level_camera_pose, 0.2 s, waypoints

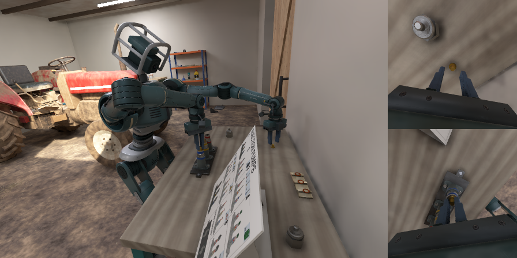R -6 376 764, 1 100 0, -91 1 -42, 12. L 388 454 918, 0 100 1, 94 -1 33, 37. Base. Camera 495, -3 35 93, 100 9 0
R498594441501600500409501458012 L597613479500600501594499533037 B500500500

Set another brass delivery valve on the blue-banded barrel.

R498594441501600500409501458008 L597616480500600500594500533037
